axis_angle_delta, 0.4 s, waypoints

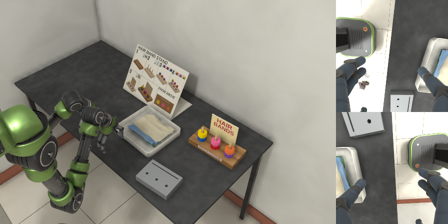R 471 -88 983, 0 0 -100, -100 1 0, 100, tips 0 -59 145, 12 58 147, -12 58 147. L 473 52 982, 0 0 -100, 100 0 0, 99, tips 0 59 146, 12 -57 147, -12 -57 147. Base. Camera -163 -1019 2214, 54 49 -69, 67 -74 0

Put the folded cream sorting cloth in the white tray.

done
